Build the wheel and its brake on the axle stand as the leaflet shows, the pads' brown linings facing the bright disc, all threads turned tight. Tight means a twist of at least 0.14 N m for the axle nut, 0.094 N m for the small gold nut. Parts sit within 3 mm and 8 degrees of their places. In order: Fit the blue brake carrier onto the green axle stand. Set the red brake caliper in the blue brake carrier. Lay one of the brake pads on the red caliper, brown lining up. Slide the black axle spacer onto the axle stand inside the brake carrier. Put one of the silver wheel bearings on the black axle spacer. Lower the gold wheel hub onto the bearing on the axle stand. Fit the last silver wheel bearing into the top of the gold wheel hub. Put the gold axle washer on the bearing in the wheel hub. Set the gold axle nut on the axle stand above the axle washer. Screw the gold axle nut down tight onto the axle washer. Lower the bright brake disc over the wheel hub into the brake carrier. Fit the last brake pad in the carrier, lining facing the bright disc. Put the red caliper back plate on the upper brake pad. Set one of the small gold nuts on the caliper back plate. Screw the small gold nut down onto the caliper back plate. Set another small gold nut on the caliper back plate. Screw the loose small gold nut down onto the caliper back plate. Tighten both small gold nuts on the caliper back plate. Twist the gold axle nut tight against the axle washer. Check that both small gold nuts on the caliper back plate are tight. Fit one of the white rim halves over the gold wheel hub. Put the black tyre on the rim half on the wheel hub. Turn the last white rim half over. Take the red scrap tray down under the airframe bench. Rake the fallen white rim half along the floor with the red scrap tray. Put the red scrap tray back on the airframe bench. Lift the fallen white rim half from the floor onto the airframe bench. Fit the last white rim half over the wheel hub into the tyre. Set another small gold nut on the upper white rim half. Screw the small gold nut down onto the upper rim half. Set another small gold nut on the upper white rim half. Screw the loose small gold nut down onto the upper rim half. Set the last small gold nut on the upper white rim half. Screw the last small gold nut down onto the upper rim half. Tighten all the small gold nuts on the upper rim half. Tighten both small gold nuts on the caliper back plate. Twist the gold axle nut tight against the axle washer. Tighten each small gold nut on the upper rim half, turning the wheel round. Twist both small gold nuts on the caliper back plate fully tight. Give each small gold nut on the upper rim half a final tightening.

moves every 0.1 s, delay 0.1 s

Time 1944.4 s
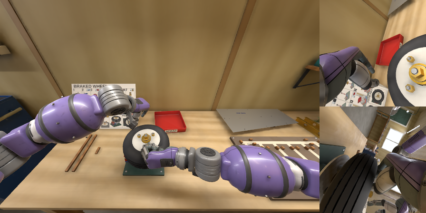C535 R489588317448524582416500446000t516537623i516556625m507544567r490542559e604560271 L478578349478592533435511425009t515470625i515436625m506456574r490460566e407553284 E500534

R499500499500506500500m500500501r500500501
R498500500500508500500
R498500499500510500500t500503499
R498500499500511500500t500502499
R498500499500512500500m500500501
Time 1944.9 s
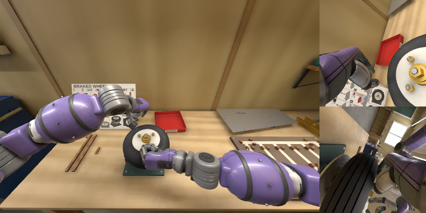C535 R489588317457524587410500456000t515537624i516556625m507544567r490542559e602565270 L478578349478592533435511425009t515470625i515436625m506456574r490460566e407553284 E500534

R498500499500512500500r500499501
R498500500500511500500t501503499
R498500500500509500500t501504499i501496499
R499500500501507500500m500500499r500501499
R499500499500505500500t500503500
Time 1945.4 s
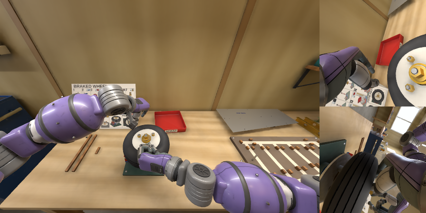C535 R488588317475524594403500474000t515537623i516556625m507544568r490541560e597574268 L478578349478592533435511425009t515470625i515436625m506456574r490460566e407553284 E500534

R500500500500502500500i500496499
Rt500502499i500497499
Rr500499501
Rm500500501
hold
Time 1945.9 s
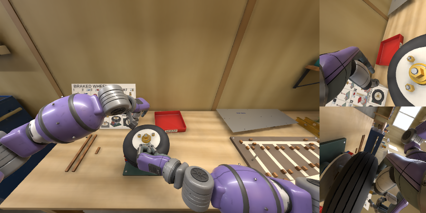C535 R488588317479524595402500478000t515537624i516556625m507544567r490541560e596575268 L478578349478592533435511425009t515470625i515436625m506456574r490460566e407553284 E500534

R500501500500502500500
R500501500500503500500
R499500500500505500500
R498500500500508500500t501504500i501495499
R498500500500510500500i501495499
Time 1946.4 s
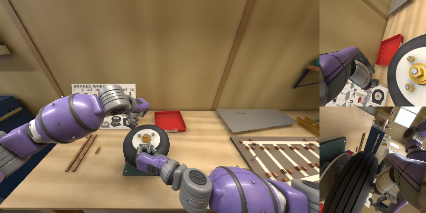C535 R488588317484524596401500483000t515537623i516556625m507544568r490541560e594577268 L478578349478592533435511425009t515470625i515436625m506456574r490460566e407553284 E500534

R498500500500512500500
R498501500500512500500i500496499
R498501500500512500500
R498500500500511500500
R498500501500510500500t501503499i501496499
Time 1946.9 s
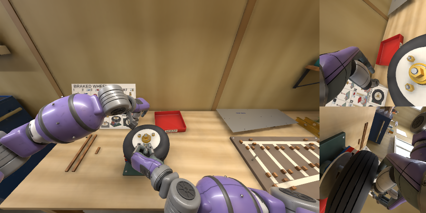C535 R488588317504524597400500504000t515537624i516556626m507544568r490541560e585586267 L478578349478592533435511425009t515470625i515436625m506456574r490460566e407553284 E500534

R499500501501507500500t500502499i500497499m499500501r500500501
R500500500500504500500t500502499i500499499
R500500500500502500500i500498500m500500502r500500502
Rm500499502
Rt500501500m500499502r500500502
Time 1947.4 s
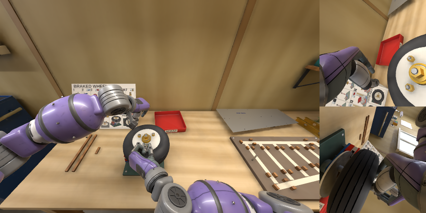C535 R488588317512524596401499513000t515536624i516557626m506544570r490541562e578590266 L478578349478592533435511425009t515470625i515436625m506456574r490460566e407553284 E500534

Rm500500502
hold
R500500500500502500500i501497499r500499501
R500500500500503500500m500500501
R499501501500505500500r500500501e490504501
R499501501500508500500e485505501
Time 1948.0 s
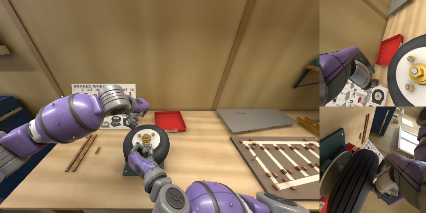C535 R488588317515524596401499516003t514534625i516559627m506544572r490540564e577591265 L478578349478592533435511425009t515470625i515436625m506456574r490460566e407553284 E500534

R499500500500509500500
R499500500500508500500
R499501500500506500500
R499500500500505500500
hold
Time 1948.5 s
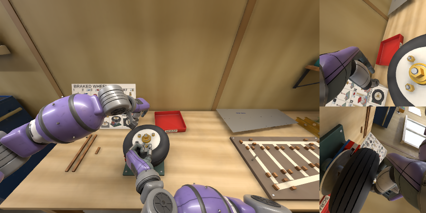C535 R488588317527524593404499529003t514534625i516559627m506544573r490541565e569594265 L478578349478592533435511425009t515470625i515436625m506456574r490460566e407553284 E500534

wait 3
Rt501502499i500498499
Rt501500500i500499500
Rt500499500i500501500
Rt500498500i500502500
Rt500498500i500502500
Rt500497500i500503500
Rt500496500i499506499m500500501r500500501
hold
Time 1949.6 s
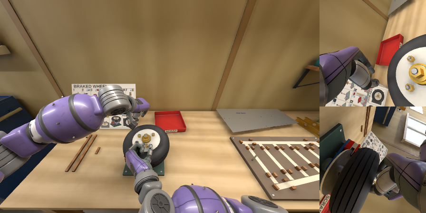C535 R488588317529524593405499530008t514530625i516562626m506544573r490541565e568594265 L478578349478592533435511425009t515470625i515436625m506456574r490460566e407553284 E500534

Rt501499500i499504499m500500501
Ri500500499
Ri500498500
Rt501502499
Rt501505499i500498500
Rt501507499i501496499m500500498r500500498
Rt501504499i501497499m500500497r500500497
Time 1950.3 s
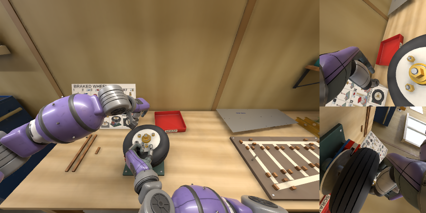C535 R488588317529524593405499530009t515530624i515565625m506544574r490541565e568594265 L478578349478592533435511425009t515470625i515436625m506456574r490460566e407553284 E500534

Rt500504499m500500497
R501500500500496500500i500499500m500500497r500500497
R502499499500490500500t500502500i499500500
R504498499500482500500t500501500i499502500r500500499
R505499500500474500500t500499500i499503500m500500501r500500502
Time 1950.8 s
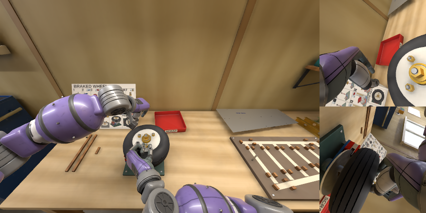C535 R488588317523524594403499524004t515534624i516562625m507544569r490541561e572593265 L478578349478592533435511425009t515470625i515436625m506456574r490460566e407553284 E500534

R505499500500472500500t500496501i500502501m500500502r500500505
R505500500500476500500
R503500500499484500500t500497500m500500502
Rt500499500m500500502
R500500500500498500500m500500502
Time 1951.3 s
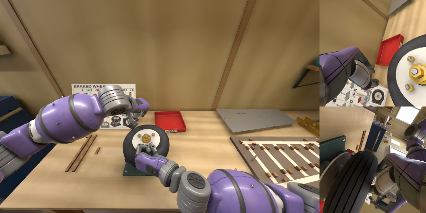C535 R488588317485524596401500485009t515530625i515564626m507544571r490541566e593579267 L478578349478592533435511425009t515470625i515436625m506456574r490460566e407553284 E500534

Rm500500502
hold
R500500501t500506500i500494500
R499501501
Rt500504500i500496500
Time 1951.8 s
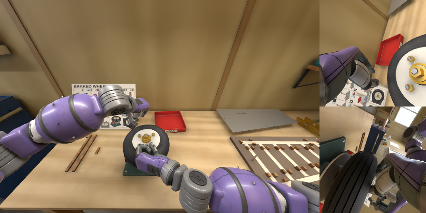C535 R489588317483524596401500483008t515531625i515563626m507544574r490541566e594578267 L478578349478592533435511425009t515470625i515436625m506456574r490460566e407553284 E500534

Rt501508497i501492497m500500499r500500499
Rt501513495i502488495m500500497r500500497
hold
Rt502515495i503485495m500500497r500500497
Rt503522491i504478490m500500497r500500497
Rt503524490i504476489m500500497
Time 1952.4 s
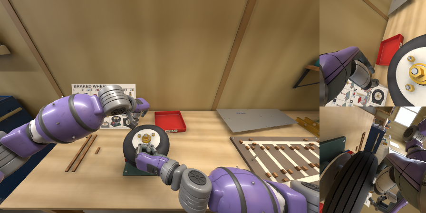C535 R488588317483524596401500483001t515536624i516558625m507544571r490541563e594578267 L478578349478592533435511425009t515470625i515436625m506456574r490460566e407553284 E500534

R500501500t502519492i502482492m500500497r500500497
Rm500500497
R500501501t502518493i501484493m500500497r500501497
Rt502517493i500485493m500500497
Rt501516494i499486494m500500497r500501498
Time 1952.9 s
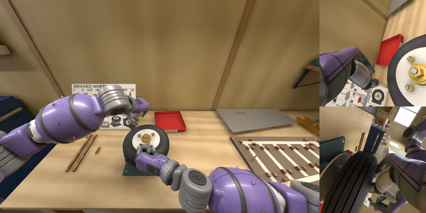C535 R488588317483524596401499483000t516538623i520555624m507544565r490541558e594578267 L478578349478592533435511425009t515470625i515436625m506456574r490460566e407553284 E500534

Rt501514495i499487495m500501498r500501498
Rr500501499
Ri502488496
Rt502512496i502489496
Rt502511497i502490496
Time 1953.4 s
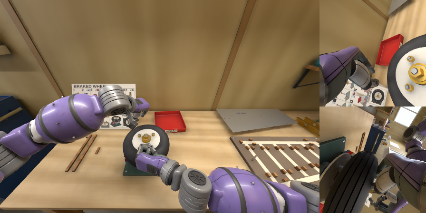C535 R488588317483524596401499483000t515538623i516555625m507545563r490543556e594578267 L478578349478592533435511425009t515470625i515436625m506456574r490460566e407553284 E500534

Rt502509497i502491496
R500500500500502500500t501508497i501493497
R499500500500504500500t501507498i501494498
R499500500500507500500t500509497i501491497
R498500500500509500500t501512496i502488496
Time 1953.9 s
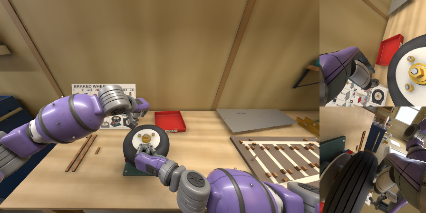C535 R488588317487524596401499486000t515537624i516556625m507545563r490543556e592579267 L478578349478592533435511425009t515470625i515436625m506456574r490460566e407553284 E500534

R498500500500511500500t501511496i502490496e481514501
R498500500500512500500t501510497
R498500500500512500500t501509497i501491497
R498500500500511500500i501491497
R499501500500508500500t500509497i500493498
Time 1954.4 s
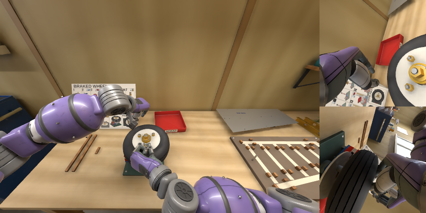C535 R488588317506524597400499506000t515537624i517555625m507545563r490543556e583587267 L478577349478592533435511425009t515470625i515436625m506456574r490460566e407553284 E500534

R499500500500505500500t501508497
R500500500i501493498
Rt500506498i501494498
Rt500506499i501494498
Rt500506499i501494498m500500501r500500501
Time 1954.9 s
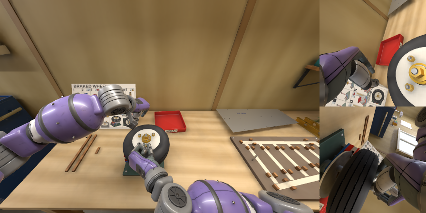C535 R488588317512524596401499513000t515537624i516556625m507545563r490543556e578590266 L478577349478592533435511425009t515470625i515436625m506456574r490460566e407553284 E500534

Ri501495499
R500500500500501500500t501504499i501496499m500499502r500499502
R499500501500503500500t500503499i500497499m500499503r500499502
R499500501500505500500t500502499i500497499m500499503r500499503
R499500501500507499500t500502499i500498499m500500503r500499503
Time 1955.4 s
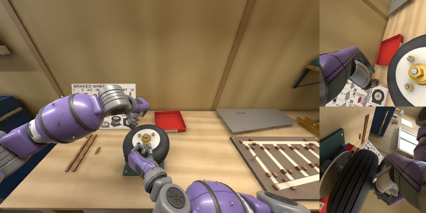C535 R488588317514524596401499515000t514537624i516556625m507544566r490542558e577590266 L478577349478592533435511425009t515470625i515436625m506456574r490460566e407553284 E500534

R499500500500508500500m500500503r500499503
R499500500500508500500m499500503r500499503
R499500500500506500500t501505499i501496499
R499500500500504500500t501508498i501493498m500500499r500501499
Ri501492498m500500497r500501497
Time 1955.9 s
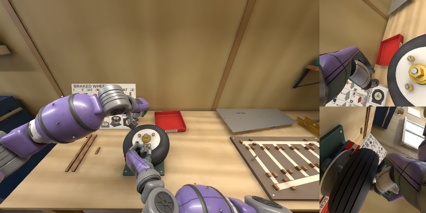C535 R488588317526524593404500527000t514537624i516556625m506544570r490540563e570594265 L478577349478592533435511425009t515470625i515436625m506456574r490460566e407553284 E500534

Ri501493498
Rt501505499i501495499r500501498
Rt501504499i501496499
Rt500504499i500497499m500500501r500500501
R500500501500502500500t500504499m500500502r500499502
R500500501500504500500t501503499i500498499m500500503r500499503
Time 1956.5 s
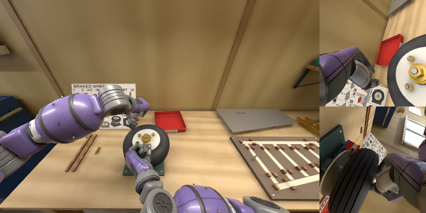C535 R487588317527524593404499528001t514535625i516558626m506544567r490542559e569594264 L478577349478592533435511425009t515470625i515436625m506456574r490460566e407553284 E500534

R499500501500506500500t501503499m500500503r500499503
R499500501500507500500m500500503r500499503
R499500501500507500500e487502501
R499500501500505500500t501506499i501494499
R500500500500503500500t501508498i501493498m500500499r500501499
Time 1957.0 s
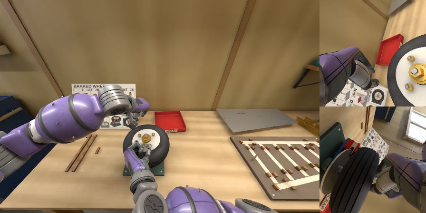C535 R487588317536525590407499537003t514534625i516559626m506544572r490540564e563596264 L478577349478592533435511425009t515470625i515436625m506456574r490460566e407553284 E500534

Rm500500498r500501498
Rt501506498i501494498
Rt500505499
Rt500504499i501496499
Rt500501500i500499500
Rt501500500i500501500
Rt500499500
Rt500498500i499502500
Rt500497500i499502500
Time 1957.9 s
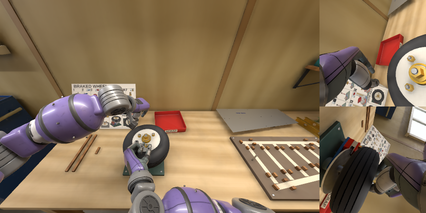C535 R487588317538525589408499539005t514533625i516561626m506544570r490541562e562596264 L478578349478592533435511425009t515470625i515436625m506456574r490460566e407553284 E500534

Rt500496500i499504500m500500501r500500501
Rt501497499i500503499m500500502r500499502
Rt501499499i500501499m500500502r500499503
Rm500500502
Rm500500502
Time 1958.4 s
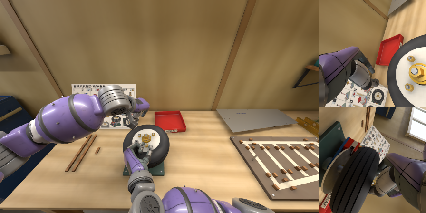C535 R487588317538525589408499539010t515529624i515564625m506544572r490540565e562596264 L478578349478592533435511425009t515470625i515436625m506456574r490460566e407553284 E500534

Rr500500501
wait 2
R496499493
R492498486500498499500
R487496487499493496500
R486495495499488494500
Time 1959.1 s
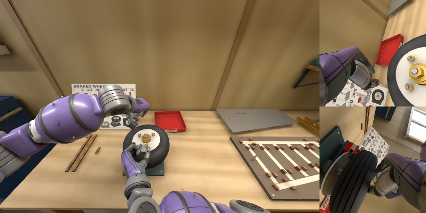C535 R485587313536524590407500537009t515529624i515564625m506544574r490540566e560597263 L478578349478592533435511425009t515470625i515436625m506456574r490460566e407553284 E500534

R486495500498486494500
R487498501498487494500
R492503501499492496500
R497507500
R501506499500498500500
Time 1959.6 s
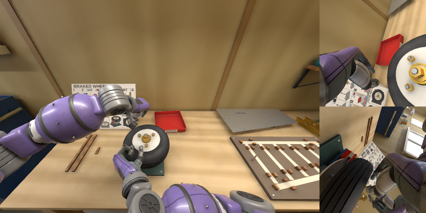C535 R479587313521524595402510519009t515529624i515564625m506544574r490540566e561594268 L478578349478592533435511425009t515470625i515436625m506456574r490460566e407553284 E500534

R503503498500497500500
R506502497499495500500
R509501495499493500500
R513501494500490500500
R516501494500487499500i500497500
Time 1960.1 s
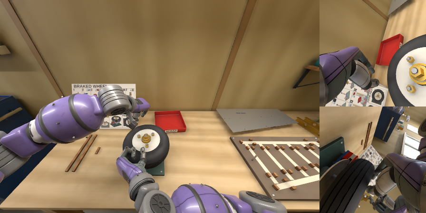C535 R481587312513524596401509511010t515529624i515566626m506544574r490540566e567593267 L478578349478592533435511425009t515470625i515436625m506456574r490460566e407553284 E500534

R520502495500485499500e548477502
R522502497500484499500i500496499
R525502499500482500500i501495499
R527502502500481500500
R528502506500480499500
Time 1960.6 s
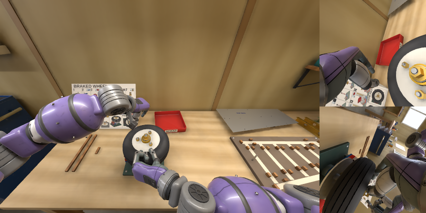C535 R490587309485524596402509482010t515529624i515565625m506544574r490540566e591581266 L478577349478592533435511425009t515470625i515436625m506456574r490460566e407553284 E500534

R528502509500480499500
R526502513499480499500
R524502516499481499500
R521501519500482500500
R518500519500483500500
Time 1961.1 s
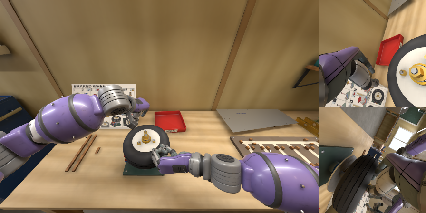C535 R501588314452524585415510449009t515529624i515563625m506544574r490540566e612557263 L478577349478592533435511425009t515470625i515436625m506456574r490460566e407553284 E500534

R515500519500485500500
R512501519500487499500
R508501516500488499500
R506501513500490499500
R504501509500494499500
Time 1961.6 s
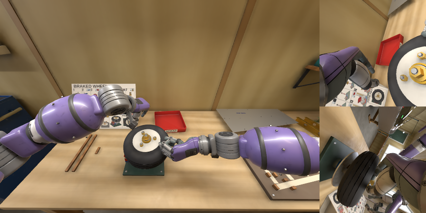C535 R506587322433524570430510429009t515529624i515563625m506544574r490540566e612540270 L478577349478592533435511425009t515470625i515436625m506456574r490460566e407553284 E500534

R503501506500497499500
R502501504500498500500
R500500502500500500500
R497496499500503500500
R494492496500506501500
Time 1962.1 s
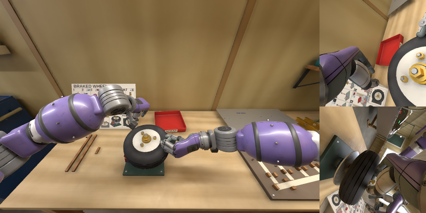C535 R507587324430524567433510427009t515529624i515563625m506544574r490540566e610538273 L478577349478592533435511425009t515470625i515436625m506456574r490460566e407553284 E500534

R489493492500512502500i500501500
R485497490500517502500
R482501487500519502500i499502500
R483501487499519502500
R483501488499520502500
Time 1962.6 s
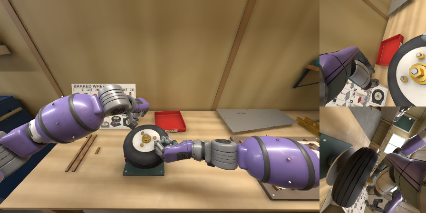C535 R501586320448523582416507446009t515529624i515563625m506544574r490540566e612548268 L478577349478592533435511425009t515470625i515436625m506456574r490460566e407553284 E500534

R483501489499520502500
R483501489500520503500e474552489
R482500489500520503500e467550491
R482500489500520503500e460549492
R482501489499520502500e455547491
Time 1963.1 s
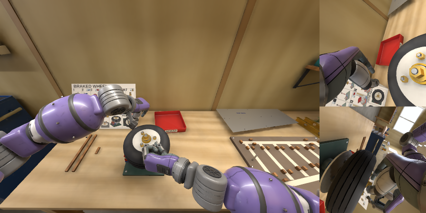C535 R493586315479523595402503478009t515529624i515563625m506544574r490540566e601576261 L478577349478592533435511425009t515470625i515436625m506456574r490460566e407553284 E500534

R483501490499520502500e451543490
R484500491500518502500e452535489
R490501494500511501500
R496500497500504500500
hold
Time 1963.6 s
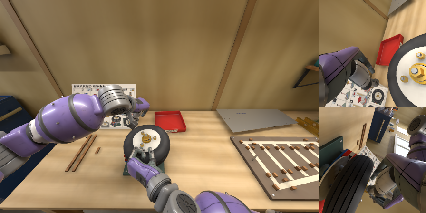C535 R487586311505524597400500506009t515529624i515563625m506544574r490540566e579595257 L478578349478592533435511425009t515470625i515436625m506456574r490460566e407553284 E500534

R500500500
R500500500500499500500
R500499499500494498500
R501499497500489495500
R502500497500487493500
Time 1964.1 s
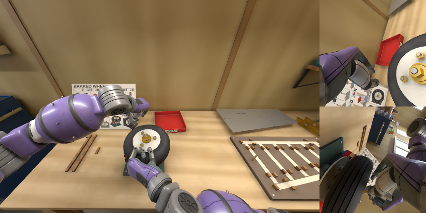C535 R487586310501524597400502501009t515529624i515563625m506544574r490540566e580594258 L478578349478592533435511425009t515470625i515436625m506456574r490460566e407553284 E500534

R502501497500486493500
R501504498500491496500
R501507499500495498500
R500506500
R500503500
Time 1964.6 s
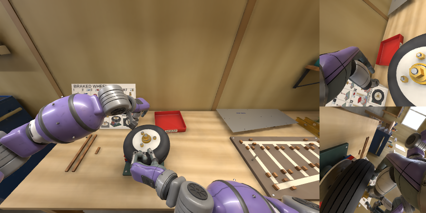C535 R487587309487524596402510484009t515529624i515563625m506544574r490540566e589586262 L478578349478592533435511425009t515470625i515436625m506456574r490460566e407553284 E500534

R502502500500499500500
R505502500500498500500
R508502500500495499500
R512502501499493499500
R516502502499491499500i500499500
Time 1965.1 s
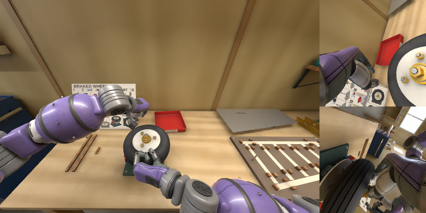C535 R489587309482524595403510479010t515529624i515565625m506544574r490540566e592584261 L478578349478592533435511425009t515470625i515436625m506456574r490460566e407553284 E500534

R517502503500490500500
R516503504500490499500i500497500
R515503505500492499500
R512502505500494499500i501495499
R508502504500496500500i501494499
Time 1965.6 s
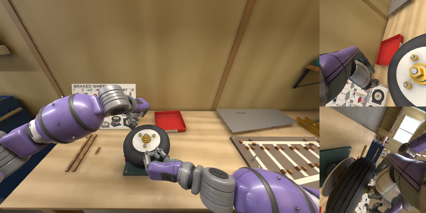C535 R496588310466524591407510463011t515529624i514567626m506544574r490540566e605571260 L478578349478592533435511425009t515470625i515436625m506456574r490460566e407553284 E500534

R504502503i501494499
R502501502
R500497501500502499500i501496499
R497493501500504500500
R492495500500509502500
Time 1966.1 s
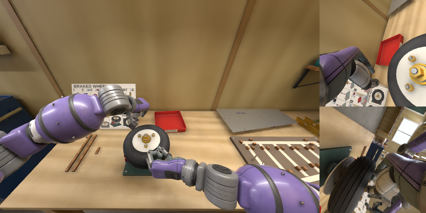C535 R497587311465524591408510462008t515529624i516561625m506544574r490540566e608568260 L478578349478592533435511425009t515470625i515436625m506456574r490460566e407553284 E500534

R487499499499513504500i499502500
R485501498499516504500
R485501498499516504500i499503500
R486501498499516504500
R487501499500514504500
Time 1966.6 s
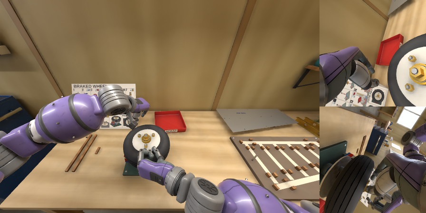C535 R491586310486524596401503485009t515529624i515563625m506544574r490540566e595584258 L478578349478592533435511425009t515470625i515436625m506456574r490460566e407553284 E500534

R492501499500509503500e477517496
R497501500500504501500e491506500
R500500500
hold
R499500500
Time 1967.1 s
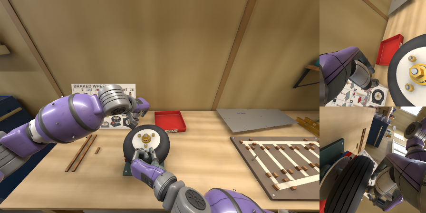C535 R489586310497524597400500497009t515529624i515564625m506544574r490540566e585592256 L478577349478592533435511425009t515470625i515436625m506456574r490460566e407553284 E500534

R497502505500502500500
R495503511500503500500
R496503514500503500500
R499501513
R501501507
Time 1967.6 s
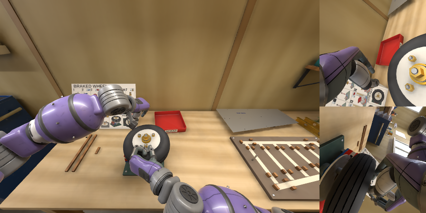C535 R487587315500524597400500500009t515529624i515564625m506544574r490540566e582593257 L478577349478592533435511425009t515470625i515436625m506456574r490460566e407553284 E500534

hold
R500500500
hold
Rt500502500i500500501
R499501501t500505500i500497500
R499502501i500496500
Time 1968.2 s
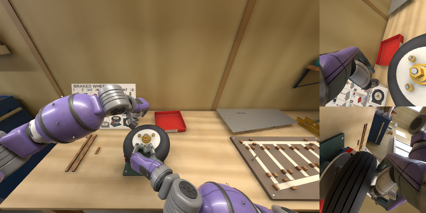C535 R487587316500524597400500500008t515530624i515564625m506544574r490540566e582592258 L478577349478592533435511425009t515470625i515436625m506456574r490460566e407553284 E500534

R499502501t500504500i500495500
Rt501504499i501496499
R499501501t502511496i502490496m500500497r500500497
Rt502515495i502487495
Rt502517493i502486494m500500497r500500497
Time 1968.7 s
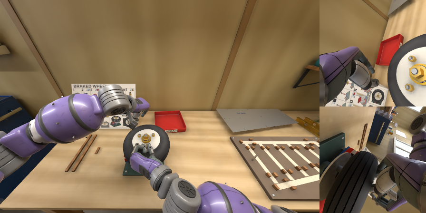C535 R487588316500524597400500500000t515535623i516557624m506544572r490540564e582593258 L478577349478592533435511425009t515470625i515436625m506456574r490460566e407553284 E500534

R500501500t501516494i502487495m500500497r500500497
Rm500500497
Rt502516494i503486494m500500497r500500497
Rm500500497r500501497
Ri502486494m500500497
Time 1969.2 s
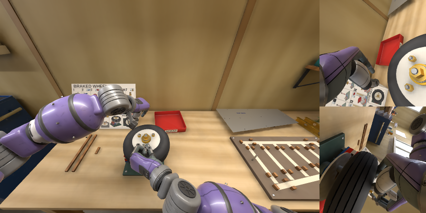C535 R487588316500524597400500500000t515538623i518554624m507544568r490540560e582593258 L478577349478592533435511425009t515470625i515436625m506456574r490460566e407553284 E500534

Rt502515495i501487495m500500497r500501498
Rt502514495i501489495m500500497r500501498
Rt502513496i502489496
Rt501511497i501491497m500501498r500501499
Rt501510497i501492498r500501499
Rt501509497i500493498
